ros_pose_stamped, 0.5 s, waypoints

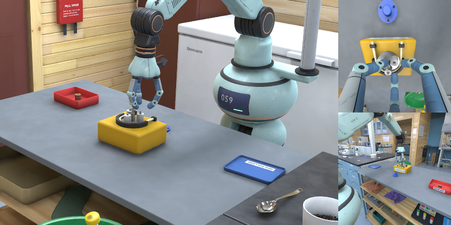R 624 25 132, 3 -2 -100, 46 89 -1, 33, tips 0 -25 146, 21 13 147, -21 12 146. Base. Camera 1761 1098 680, -72 -61 -35, -66 75 5
pose: {position: {x: 0.6236, y: 0.0249, z: 0.1316}, orientation: {x: 0.235, y: 0.972, z: -0.008, w: 0.015}}
gripper: {position: 0.0330}
thumb: {thumb_x: 0.0000, thumb_y: -0.0247, thumb_z: 0.1464}
index: {index_x: 0.0210, index_y: 0.0125, index_z: 0.1465}
middle: {middle_x: -0.0213, middle_y: 0.0118, middle_z: 0.1460}
base: {forward: 0.0000, left: 0.0000, turn_left: 0.000}

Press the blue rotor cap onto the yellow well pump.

pose: {position: {x: 0.5799, y: 0.0143, z: 0.1496}, orientation: {x: 0.400, y: 0.916, z: -0.001, w: 0.009}}
gripper: {position: 0.0349}
thumb: {thumb_x: 0.0000, thumb_y: -0.0259, thumb_z: 0.1464}
index: {index_x: 0.0222, index_y: 0.0127, index_z: 0.1465}
middle: {middle_x: -0.0225, middle_y: 0.0125, middle_z: 0.1460}
base: {forward: 0.0000, left: 0.0001, turn_left: 0.000}
